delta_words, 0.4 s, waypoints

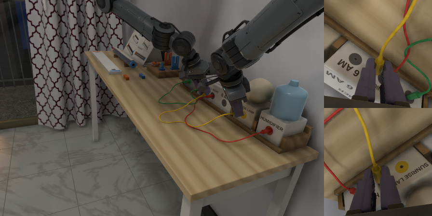R 270 324 699, 40 87 27, -9 -26 96, 13. L 189 326 867, 49 86 11, -68 30 67, 14. Base. Camera 415, 3 43 90, 100 -7 0

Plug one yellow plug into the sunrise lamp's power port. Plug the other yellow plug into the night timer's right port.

R right 2 down 17 away 21 ccw 10 close 13 L right 18 down 15 near 11 cw 10 close 14
